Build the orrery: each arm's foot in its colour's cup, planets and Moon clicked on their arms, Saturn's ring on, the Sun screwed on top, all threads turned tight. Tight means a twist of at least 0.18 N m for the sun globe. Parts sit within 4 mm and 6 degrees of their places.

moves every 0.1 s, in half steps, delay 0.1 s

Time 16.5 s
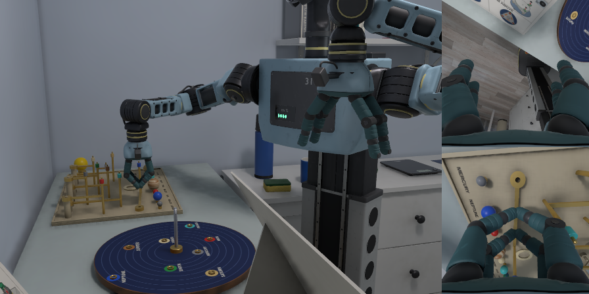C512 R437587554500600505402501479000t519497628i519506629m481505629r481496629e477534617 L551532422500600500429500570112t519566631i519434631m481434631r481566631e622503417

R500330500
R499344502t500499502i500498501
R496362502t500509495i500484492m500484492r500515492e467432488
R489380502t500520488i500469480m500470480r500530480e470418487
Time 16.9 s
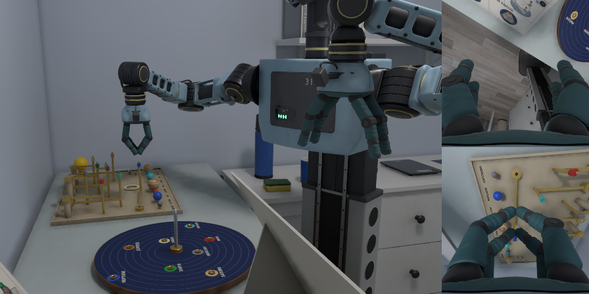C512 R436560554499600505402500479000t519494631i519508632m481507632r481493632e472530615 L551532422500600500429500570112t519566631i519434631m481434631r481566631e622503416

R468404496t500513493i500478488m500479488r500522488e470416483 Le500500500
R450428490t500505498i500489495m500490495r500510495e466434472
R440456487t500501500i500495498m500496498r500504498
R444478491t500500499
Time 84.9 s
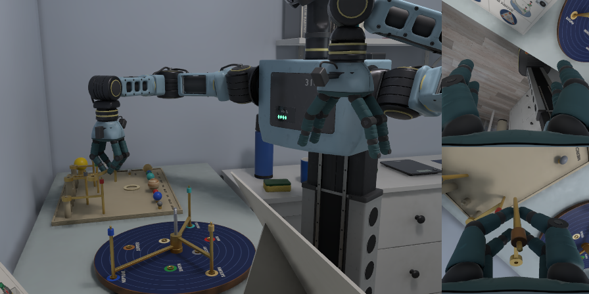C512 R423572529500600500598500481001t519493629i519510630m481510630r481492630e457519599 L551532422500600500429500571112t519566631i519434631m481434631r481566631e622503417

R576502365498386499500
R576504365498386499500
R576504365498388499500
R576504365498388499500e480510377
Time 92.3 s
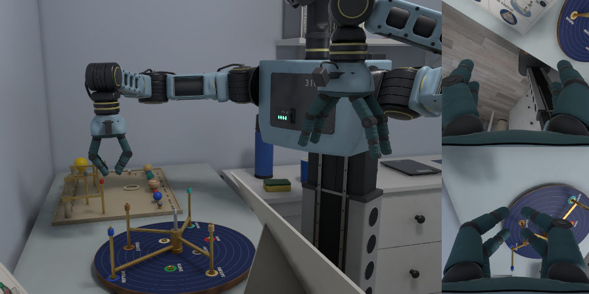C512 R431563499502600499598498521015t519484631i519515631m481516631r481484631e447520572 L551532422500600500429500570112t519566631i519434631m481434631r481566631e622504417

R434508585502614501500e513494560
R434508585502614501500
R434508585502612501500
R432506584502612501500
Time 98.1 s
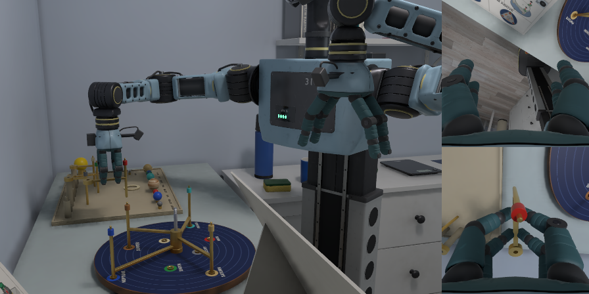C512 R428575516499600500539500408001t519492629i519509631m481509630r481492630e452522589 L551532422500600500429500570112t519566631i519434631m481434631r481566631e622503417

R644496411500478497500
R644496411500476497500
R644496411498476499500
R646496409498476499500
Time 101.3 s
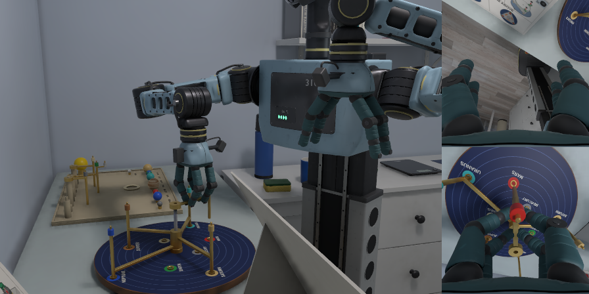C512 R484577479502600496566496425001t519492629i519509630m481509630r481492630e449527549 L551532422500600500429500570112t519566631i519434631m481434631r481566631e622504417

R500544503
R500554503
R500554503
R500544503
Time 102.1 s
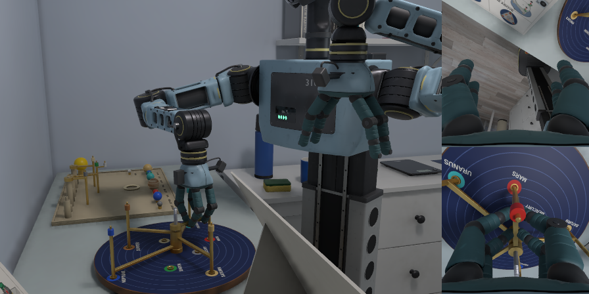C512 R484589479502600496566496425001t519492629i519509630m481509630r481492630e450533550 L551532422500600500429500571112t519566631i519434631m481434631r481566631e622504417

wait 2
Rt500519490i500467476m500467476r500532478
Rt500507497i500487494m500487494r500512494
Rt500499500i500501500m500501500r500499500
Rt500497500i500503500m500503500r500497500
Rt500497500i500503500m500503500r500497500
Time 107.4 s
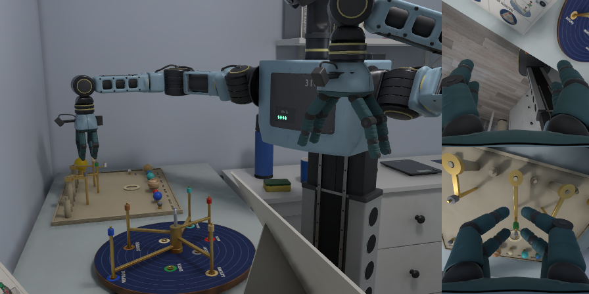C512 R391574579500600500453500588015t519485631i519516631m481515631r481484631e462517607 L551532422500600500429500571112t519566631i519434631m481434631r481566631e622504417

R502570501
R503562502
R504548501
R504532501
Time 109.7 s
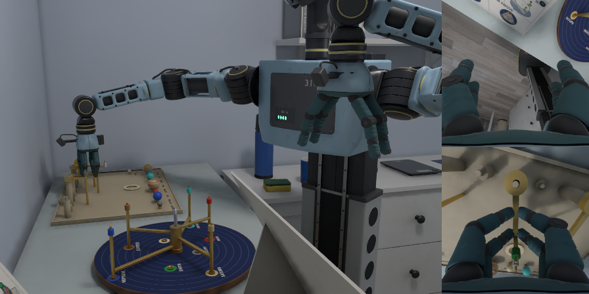C512 R391589579500600501453499588001t519492629i519509630m481509630r481491630e461519606 L551532422500600500429500571112t519566631i519434631m481434631r481566631e622504417

R511412488500488500500
R528412466500466500500
R544428441500444500500
R561454416500418500500
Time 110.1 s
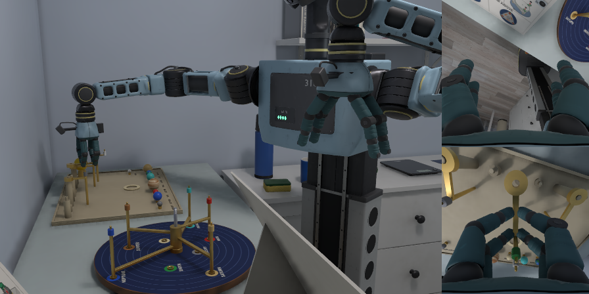C512 R392578577500600501447499585001t519492629i519509630m481509630r481491630e463517607 L550532422500600500429500571112t519566631i519434631m481434631r481566631e622504417

R572476397500400500500
R580492387498390499500
R583498382500386497500
R584498381500384497500
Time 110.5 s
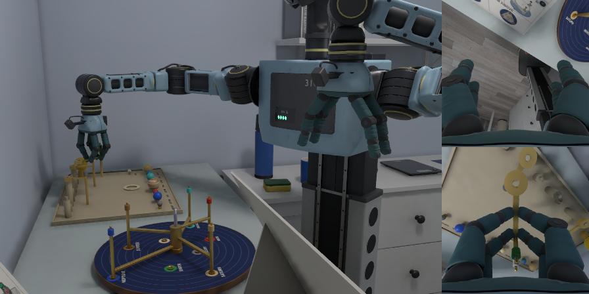C512 R402572562499600501413499549001t519492629i519509630m481509630r481491630e464516608 L551532422500600500429500570112t519566631i519434631m481434631r481566631e622504417

R586500382500384497500
R586500382498382499500e472510467
R584500381498382499500e468510456
R584498381498382499500e464512445
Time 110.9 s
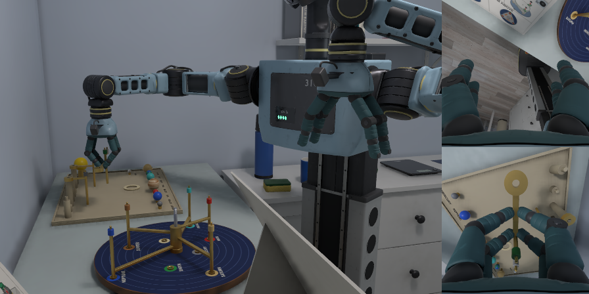C512 R415572543499600501401499487001t519492629i519509630m481509630r481491630e461518605 L551532422500600500429500571112t519566631i519434631m481434631r481566631e622504417

R584498381498384499500e461514436
R583498382498384499500
R582498384498386499500
R582498384498386499500
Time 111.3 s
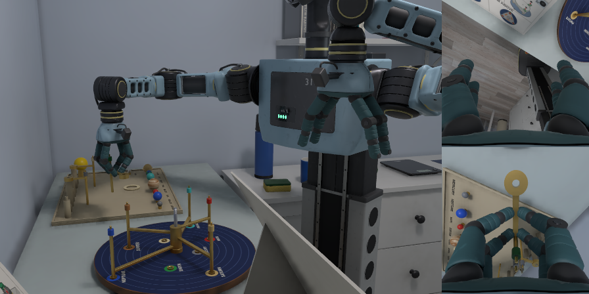C512 R428572524499600500430500429001t519492629i519509630m481509630r481491630e455520595 L551532422500600500429500571112t519566631i519434631m481434631r481566631e622503417

R584498385500386500500
R585498384500384500500
R585498384500384500500t500526483i500460466m500461467e478512386
R582498384498384499500e485506384
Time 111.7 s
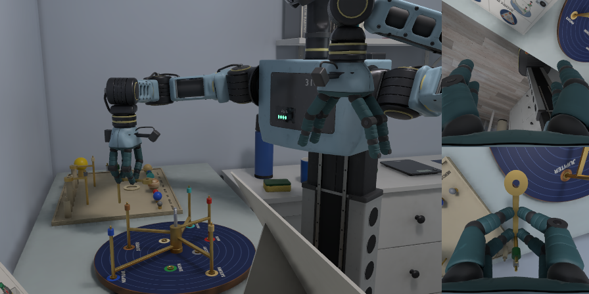C512 R440572504499600500487500401001t519492629i519509630m481509630r481492630e449523580 L551532422500600500429500571112t519566631i519434631m481434631r481566631e622503417

R582498384498386499500
R581498386498386499500
R582498384498386499500
R582498384500386500500
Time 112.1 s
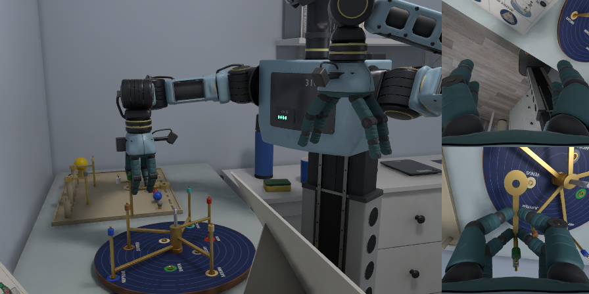C512 R453572485500600500549500413001t519492629i519509630m481509630r481491630e447524561 L551532422500600500429500571112t519566631i519434631m481434631r481566631e622504417

R582498387500386500500
R578500393498392499500
R569502404497404500500e540492397
R551506428497426500500
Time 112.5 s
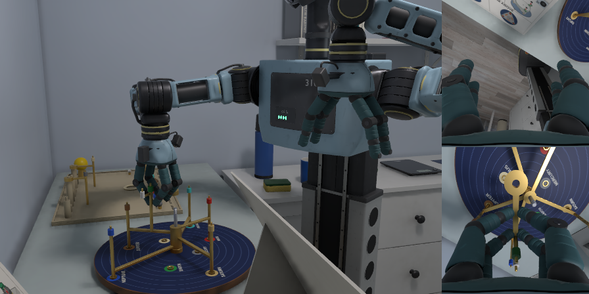C512 R466572466500600501592500460001t519492629i519509630m481509630r481491630e451525540 L551532422500600500429500571112t519566631i519434631m481434631r481566631e622504417

R535508454497450500500
R518508476497472500500
hold
hold
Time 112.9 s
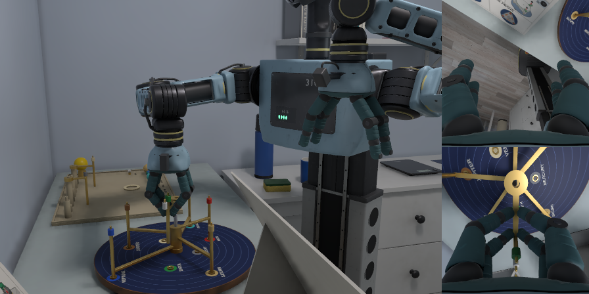C512 R473573456500600501600500493001t519492629i519509630m481509630r481491630e456524530 L551533422500600500429500571112t519566631i519434631m481434631r481566631e622503417

R500500503t500525484
hold
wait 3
R498498506
hold
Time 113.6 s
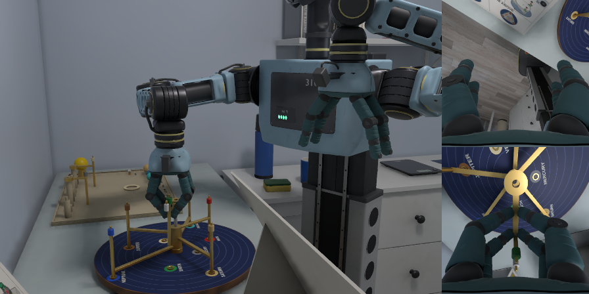C512 R473574455500600500600500495001t519492629i519509630m481509630r481491630e456524530 L551532422500600500429500570112t519566631i519434631m481434631r481566631e622504417

hold
hold
hold
R500502503501498498500
R500506503500498497500
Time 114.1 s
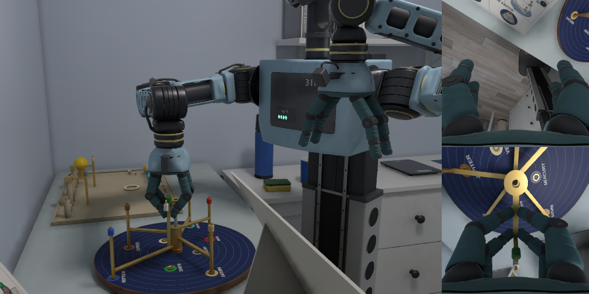C512 R473574456500600500600500495001t519492629i519509630m481509630r481491630e455524530 L551532422500600500429500570112t519566631i519434631m481434631r481566631e622504417

R499508504499498494500
R499508504499498494500
R499506504
R500506503
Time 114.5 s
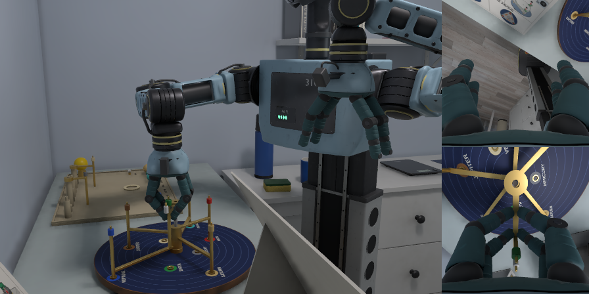C512 R473575456503600500600497496001t519492629i519509630m481509630r481491630e455525531 L551532422500600500429500571112t519566631i519434631m481434631r481566631e622504417

R500508503
R500514503
R500524503
R500534503
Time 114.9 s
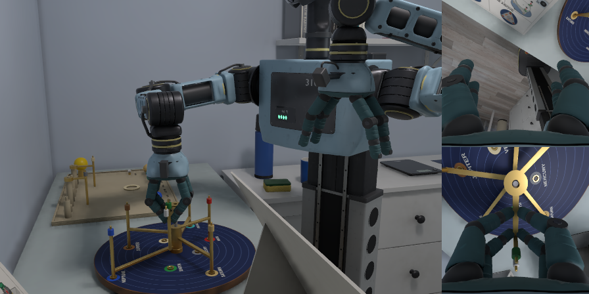C512 R473577456503600500600497497001t519492629i519509630m481509630r481491630e455526531 L551532422500600500429500571112t519566631i519434631m481434631r481566631e622504417

R500542503
R499542504
R499534504
R499524504
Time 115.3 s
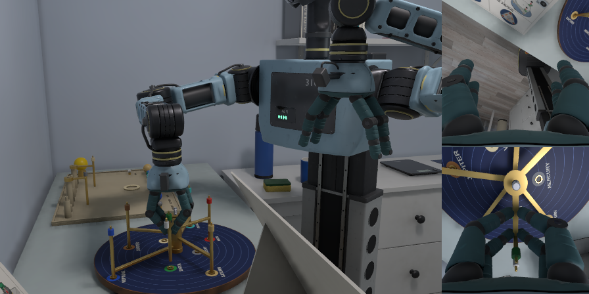C512 R473584456503600500600497497001t519492630i519509630m481509630r481491630e456528531 L551532422500600500429500571112t519566631i519434631m481434631r481566631e622504417

R500516503
R500512503
R500508503
hold
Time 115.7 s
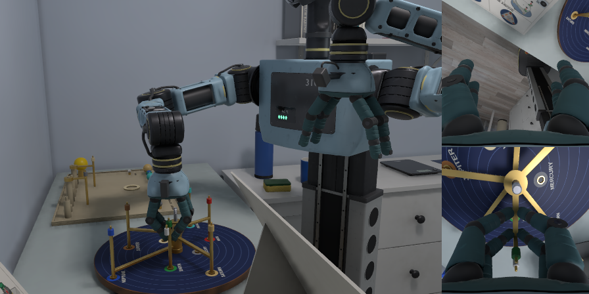C512 R473587456503600500600497497001t519492630i519509630m481509630r481491630e456530531 L551532422500600500429500570112t519566631i519434631m481434631r481566631e622504417

hold
Rt500519490i500467477m500468477r500532478
Rt500507497i500488494m500488494r500512494
Rt500499500i500501500m500501500r500499500
Rt500497500i500503500m500503500r500497500
Rt500497500i500503500m500503500r500497500
hold
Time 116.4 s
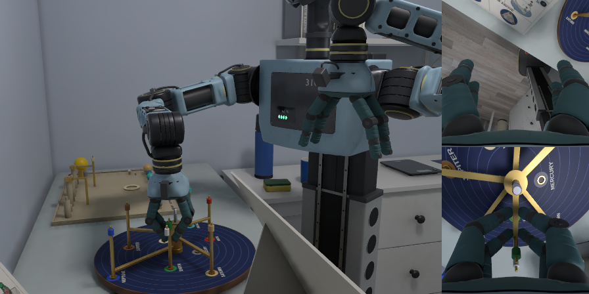C512 R473587456503600500600497497006t519490630i519511631m481511631r481489630e456530531 L551532422500600500429500571112t519566631i519434631m481434631r481566631e622504417

hold
Rt500499500i500502500m500502500r500498500
R500496503t500498500m500502500r500498500
R500476503t500497501i500502501m500503501r500497501
R499452504
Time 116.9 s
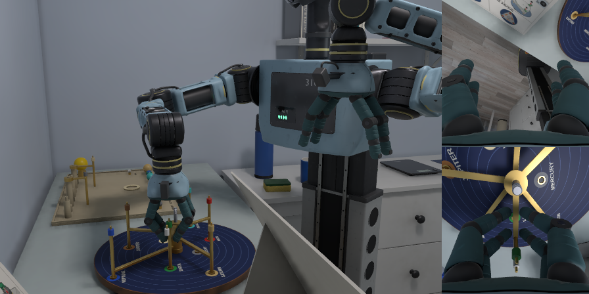C512 R473587456503600500600497497011t519487630i519514630m481514630r481487630e456530531 L551532422500600500429500571112t519566631i519434631m481434631r481566631e622504417

R497420508
R492398517500502500500i500501500m500501500e487452510
R476402542500510500500
R456422572500518500500
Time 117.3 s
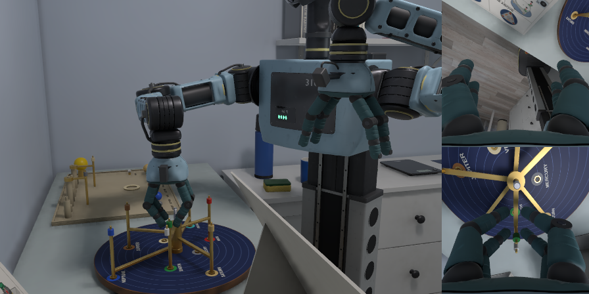C512 R472577456503600500600497496014t519485631i519515631m481515631r481485631e455526532 L551532422500600500429500571112t519566631i519434631m481434631r481566631e622504417

R434456605500526500500
R418480629500532500500
R409498644502536501500
R406504649502538501500
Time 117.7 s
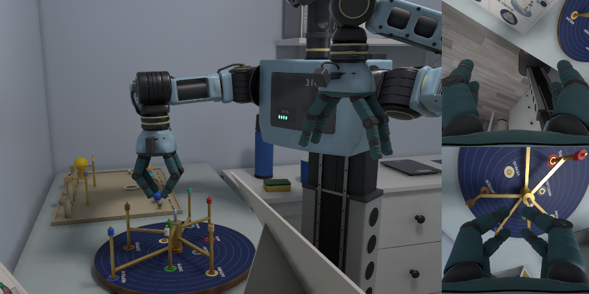C512 R464567470502600498599497484015t519485631i519516631m481516631r481485631e449522546 L551532422500600500429500570112t519566631i519434631m481434631r481566631e622504417

R404508651503538500500e494494651
R406508649503538500500e507486650
R406508652503538500500
R407508650503538500500
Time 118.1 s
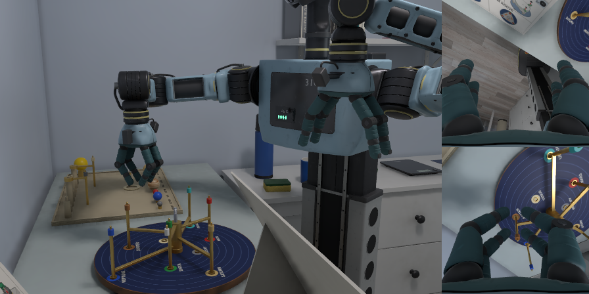C512 R448568494502600498593498464015t519485631i519516631m481516631r481485631e447522571 L551532422500600500429500570112t519566631i519434631m481434631r481566631e622504417

R406508652502538501500
R404508651502538501500
R406508649502540501500
R407506650503540502500
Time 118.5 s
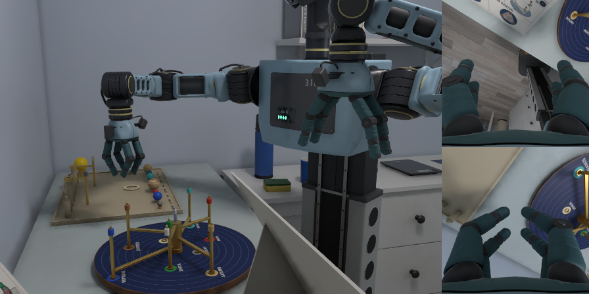C512 R431569521502600498582497443015t519485631i519516631m481516631r481485631e455519597 L551532422500600500429500570112t519566631i519434631m481434631r481566631e622504417

R407506650503538502500
R406506649503538502500
R406506649502538501500
R406506649502538501500
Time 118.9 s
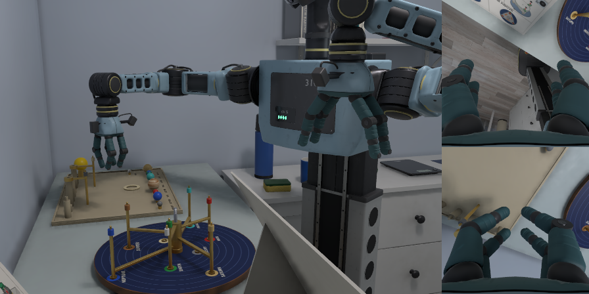C512 R418570542501600498570498428015t519485631i519516631m481516631r481485631e461517606 L551532422500600500429500570112t519566631i519434631m481434631r481566631e622504417

R407506650502538501500
R408506649503538502500
R408506649503538502500
R408506646503538502500
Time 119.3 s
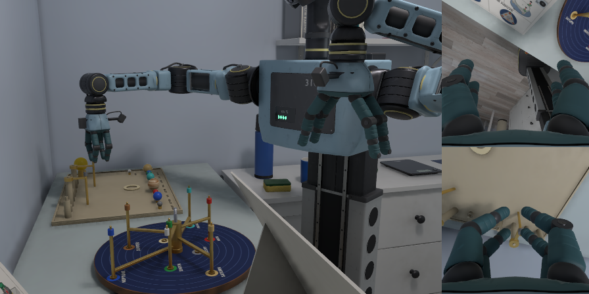C512 R403571566501600498553498415015t519485631i519516631m481516631r481485631e466515610 L551532422500600500429500570112t519566631i519434631m481434631r481566631e622504417

R413506640503536502500
R420506627503534502500
R438504603503526502500
R454504575503520502500
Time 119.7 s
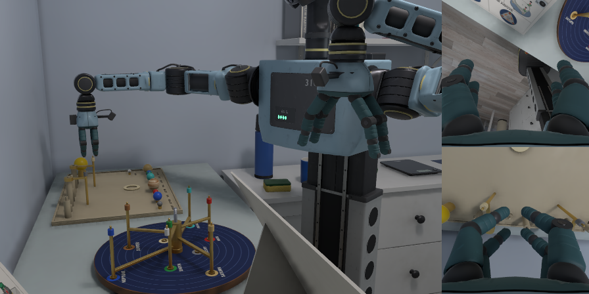C512 R388572589501600498535498406015t519485631i519516631m481516631r481485631e463517607 L551532422500600500429500571112t519566631i519434631m481434631r481566631e622504417

R475502544
hold
R498500506502502501500
hold
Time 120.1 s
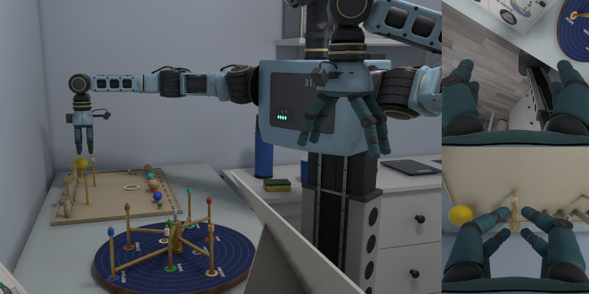C512 R382573598500600499527499404015t519485631i519516631m481516631r481485631e459518603 L550532422500600500429500571112t519566631i519434631m481434631r481566631e622504417

R502498501
hold
hold
R503536500
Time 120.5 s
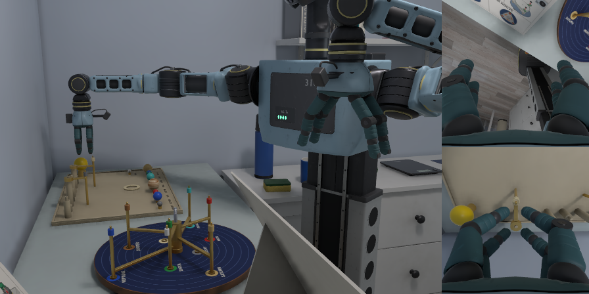C512 R382573599500600499526499404015t519485631i519516631m481516631r481485631e459518602 L550532422500600500429500570112t519566631i519434631m481434631r481566631e622504417

R503572500
R502580501
R502564501
R503538500
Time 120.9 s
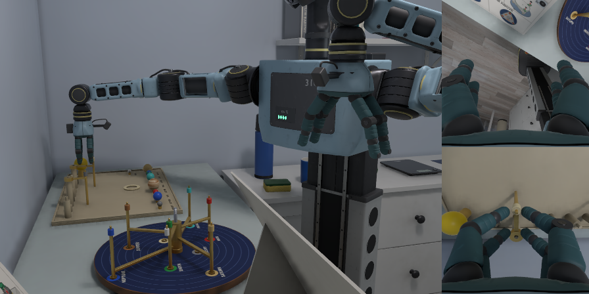C512 R382583599500600499526499403015t519485631i519516631m481516631r481485631e458520601 L551532422500600500429500570112t519566631i519434631m481434631r481566631e622504417

R504522501
hold
hold
hold
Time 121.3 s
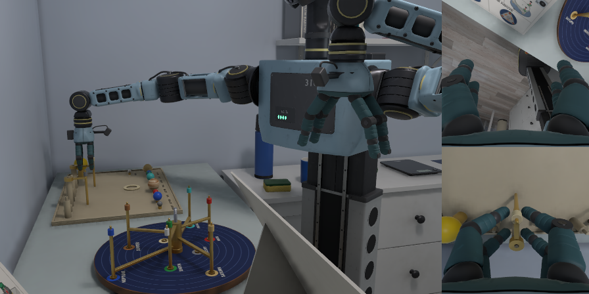C512 R382587599500600500526500403015t519485631i519516631m481516631r481485631e458521601 L551532422500600500429500571112t519566631i519434631m481434631r481566631e622504417

hold
hold
hold
R505496496
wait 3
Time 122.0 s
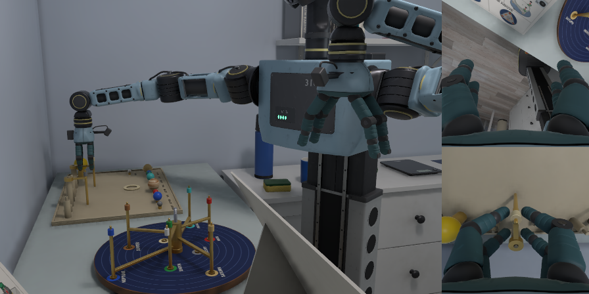C512 R382587598500600500526500404015t519485631i519516631m481516631r481485631e458521601 L551532422500600500429500571112t519566631i519434631m481434631r481566631e622504417

hold
Rt500505500i500495500m500495500r500505500
hold
Rt500505500i500495500m500495500r500505500
Rt500505500i500495500m500495500r500505500
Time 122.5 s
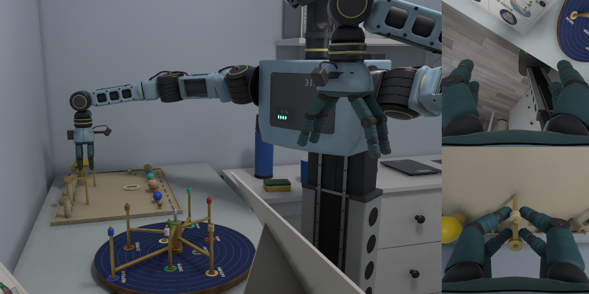C512 R382587598500600500526500404007t519489631i519512631m481512631r481488631e458521601 L550532422500600500429500571112t519566631i519434631m481434631r481566631e622504417

Rt500501500i500497500m500495500r500505500
Rt500505498i500492497m500493497r500508497
Rt500516491i500475485m500476486r500525485
Rt500526483i500462471m500462471r500538471
R503492500t500528480i500459466m500459466r500541465
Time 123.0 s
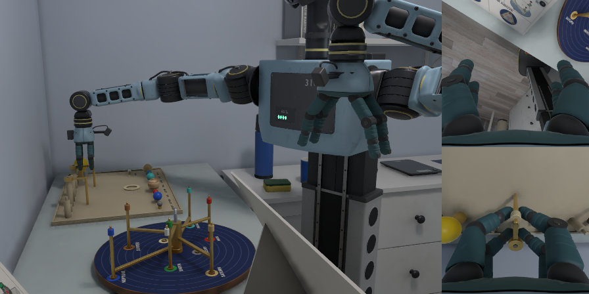C512 R382587598500600500526500404003t519491631i519510631m481510631r481491631e458521601 L551532422500600500429500570112t519566631i519434631m481434631r481566631e622504417

R503478500t500527482r500540467
R505456496500498500500
R510428490500496500500
R522416474500488500500
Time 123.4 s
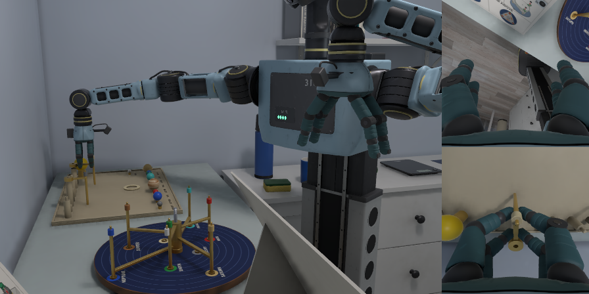C512 R382585598500600500526500404001t519492629i519509631m481509631r481492631e459520602 L550532422500600500429500571112t519566631i519434631m481434631r481566631e622504417

R542422447502476501500
R564444418500464500500
R582470394500452500500
R594488378500444497500
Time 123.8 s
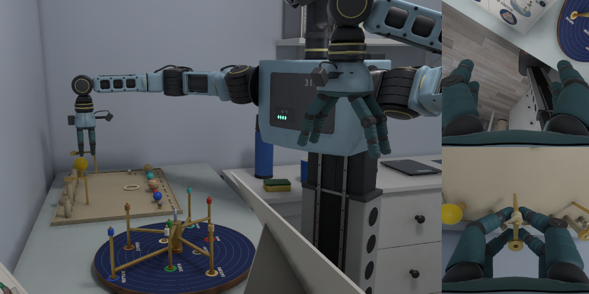C512 R387573591499600500537500407001t519492629i519509631m481509631r481492631e463517607 L550532422500600500429500570112t519566631i519434631m481434631r481566631e622504417

R600498370500440497500
R602502367500440497500
R604504365498440499500
R604504365498440499500
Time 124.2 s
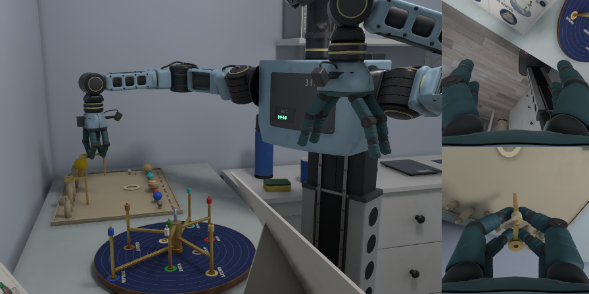C512 R401572571499600501564501423001t519492629i519509631m481509631r481492631e467514611 L551532422500600500429500570112t519566631i519434631m481434631r481566631e622504417

R604502365498438499500
R602502367500438497500
R602504367498438496500
R602504367497438498500
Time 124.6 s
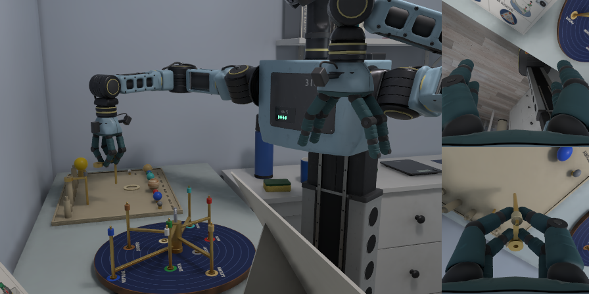C512 R417572549499600501586502448001t519492629i519509631m481509631r481492631e464515609 L551532422500600500429500571112t519566631i519434631m481434631r481566631e622504417

R602504367498440499500
R602502367498440499500e450534420
R602502367498440499500e449532404
R601502366498438499500t500526484m500460466r500539467e452530391
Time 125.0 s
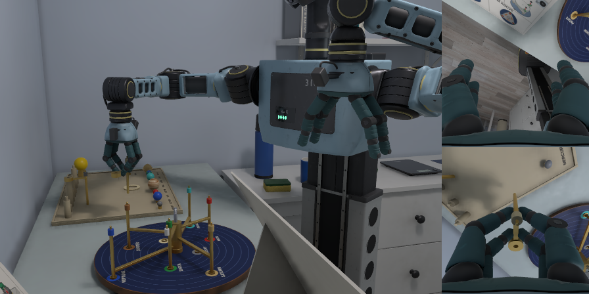C512 R433573527499600501598501480001t519492629i519509631m481509631r481492631e457520600 L551532422500600500429500571112t519566631i519434631m481434631r481566631e622504417

R602502367498438499500e457530378
R601502368498438499500e464530371
R601502368498440499500
R598500373498442499500
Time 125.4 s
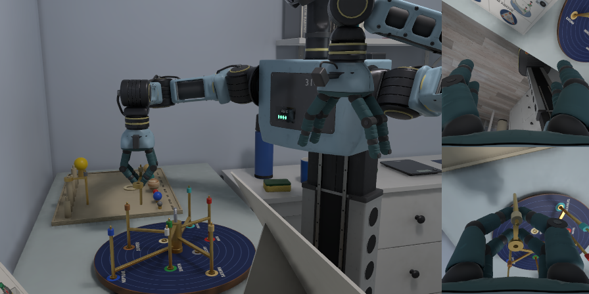C512 R448573505499600501599500514001t519492630i519509631m481509631r481492631e450525581 L551532422500600500429500571112t519566631i519434631m481434631r481566631e622503417

R592500381498446499500
R580500397498452499500
R563502420498462499500
R544500445497474500500
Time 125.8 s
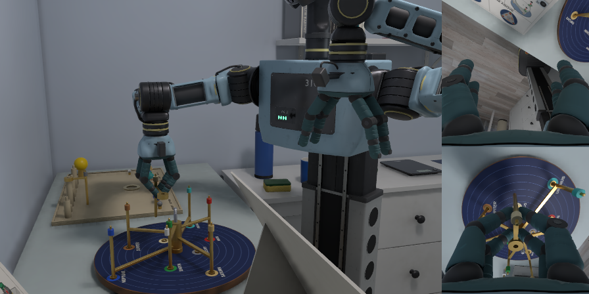C512 R463574485500600501590500544001t519492630i519509631m481509631r481492631e448529559 L551532422500600500429500571112t519566631i519434631m481434631r481566631e622504417

R524500471
hold
hold
hold
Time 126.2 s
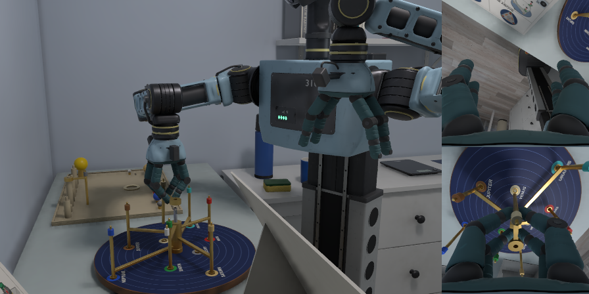C512 R468574478500600500584500554001t519492630i519509631m481509631r481492631e449530551 L551532422500600500429500571112t519566631i519434631m481434631r481566631e622504417

hold
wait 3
R499500504
hold
hold
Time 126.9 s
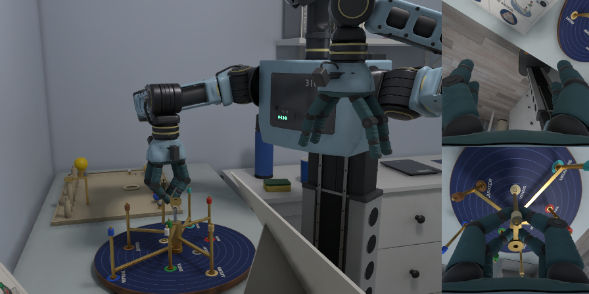C512 R468574478500600500584500554001t519492630i519509631m481509631r481492631e449530551 L551532422500600500429500570112t519566631i519434631m481434631r481566631e622504417

hold
R500502503501500498500
R499504502501498496500
R499508502
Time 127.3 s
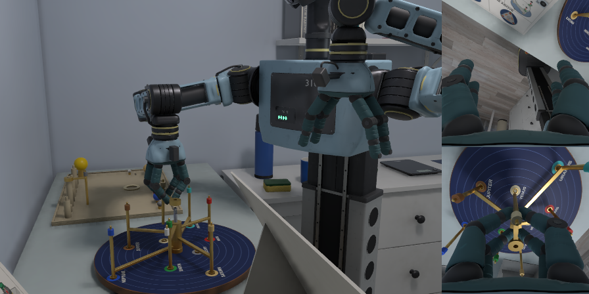C512 R468575478500600500584500554001t519492630i519509631m481509631r481492631e449530552 L551532422500600500429500571112t519566631i519434631m481434631r481566631e622504417

R499508502501498496500t500525484m500460465r500540466
R500508503
R500508503
R500510503
